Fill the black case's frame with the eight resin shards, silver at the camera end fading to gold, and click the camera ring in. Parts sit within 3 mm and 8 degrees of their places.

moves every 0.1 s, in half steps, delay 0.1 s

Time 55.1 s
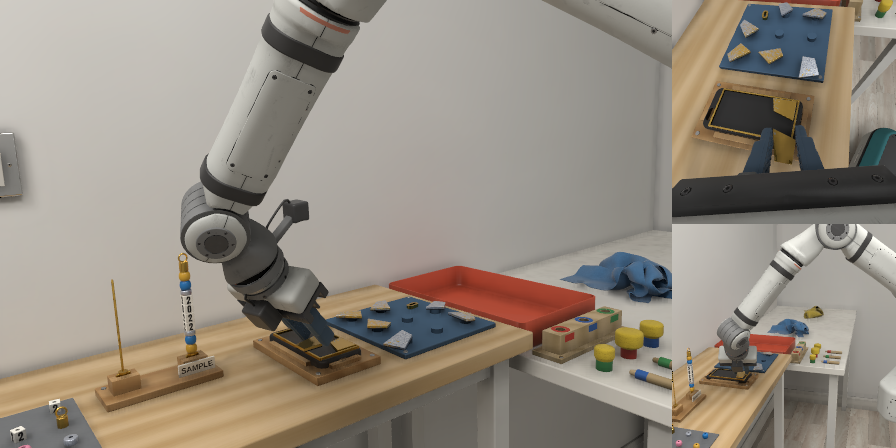C509 R492563430540576551578501437026e523452363

hold
hold
hold
hold
R509502523
R518502544
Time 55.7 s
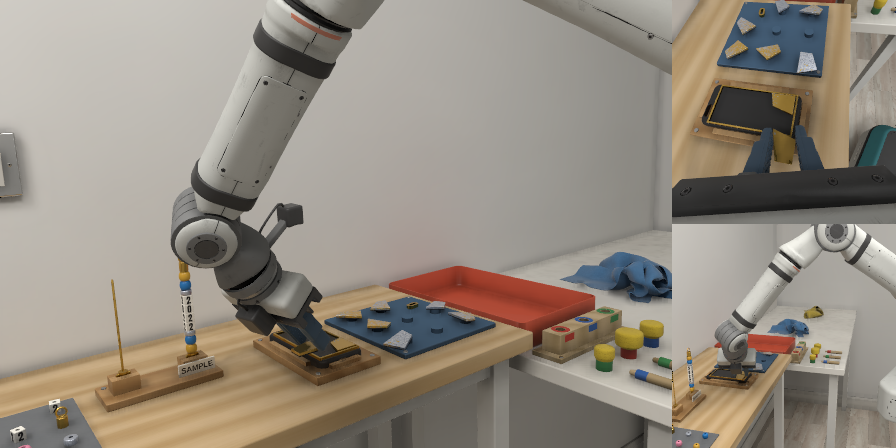C509 R491564429541576551577501436026e521454363

R523506547
R522506534
R516508518500500500500
R510510511
R505512505
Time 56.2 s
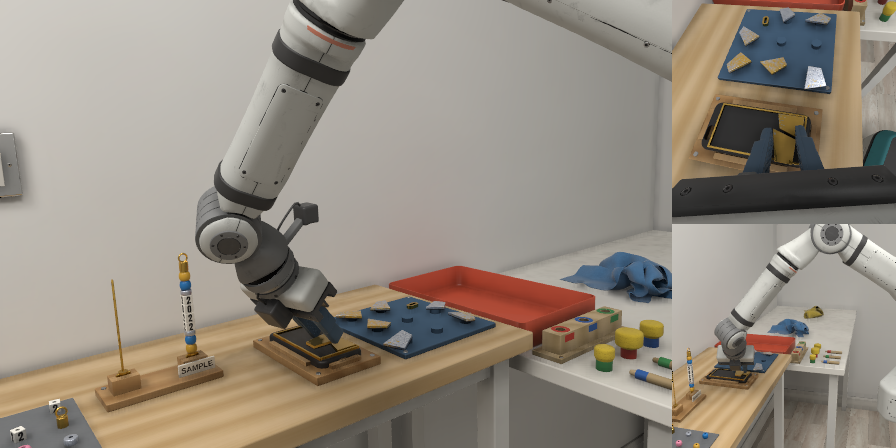C509 R495565438541576551577501436026e524455368

R502510500
R503506495
R506502491
R507500489
R506500493
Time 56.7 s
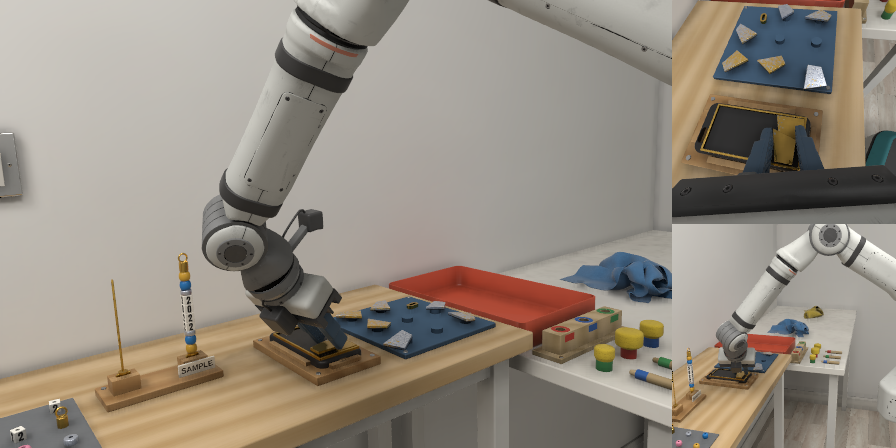C509 R497567438541576551577501436026e523456368

R503500497
hold
hold
R500500500500500500510
R500500500500500500506
hold
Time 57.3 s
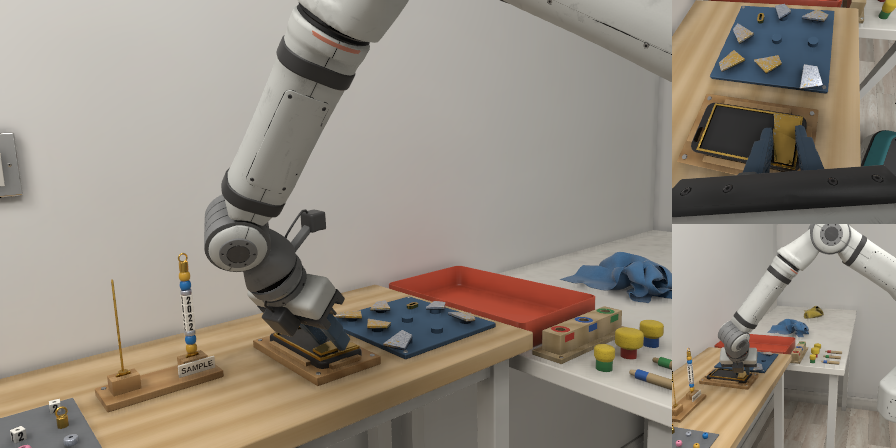C509 R497567437541576551577501436026e524455368

hold
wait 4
R500490500
R501482502500500500518
R505474522501492502500
R508472543503482503500
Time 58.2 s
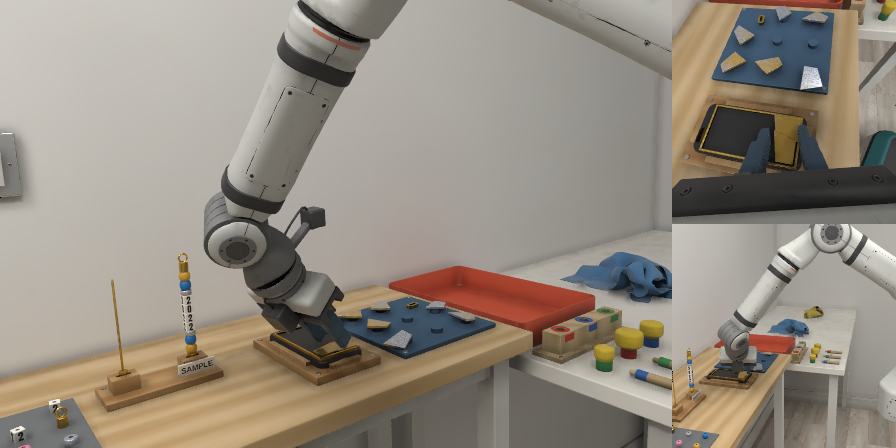C509 R497566437541576551577501436032e524454368

R510474566503466503500
R511482579503454503500
R512490585502448500500
R512498583500446498500
R510504585500446498500
